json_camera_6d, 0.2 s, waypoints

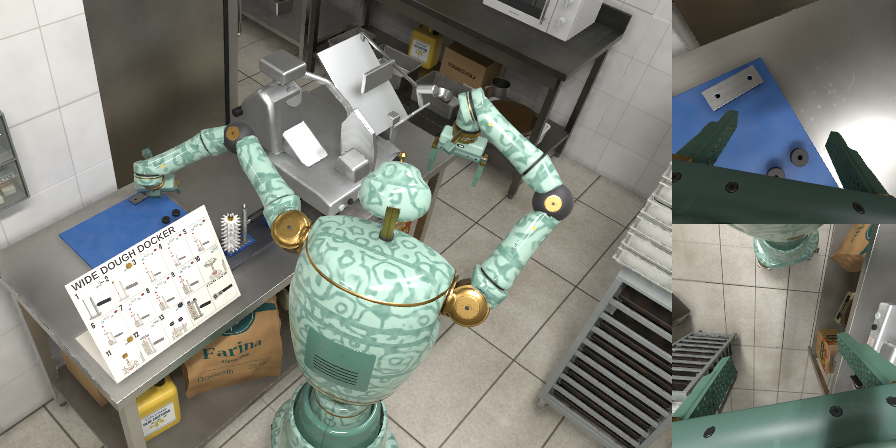R 304 -133 1650, -11 70 71, -91 -36 21, 110. L -554 -105 2011, -8 20 98, 100 -3 9, 95. Base. Camera 1498, 11 -70 -71
{"right": {"position": [0.304, -0.133, 1.650], "rotation": [-0.405, 0.619, -0.673, -0.908, -0.360, 0.215], "gripper": 0.110}, "left": {"position": [-0.554, -0.105, 2.011], "rotation": [-0.049, -0.980, 0.194, 0.995, -0.031, 0.092], "gripper": 0.095}, "base": [0.000, 0.000, 0.000]}

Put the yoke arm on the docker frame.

{"right": {"position": [0.304, -0.133, 1.650], "rotation": [-0.405, 0.619, -0.673, -0.908, -0.360, 0.215], "gripper": 0.110}, "left": {"position": [-0.569, -0.109, 2.023], "rotation": [-0.178, -0.969, 0.174, 0.966, -0.139, 0.218], "gripper": 0.095}, "base": [0.000, 0.000, 0.000]}
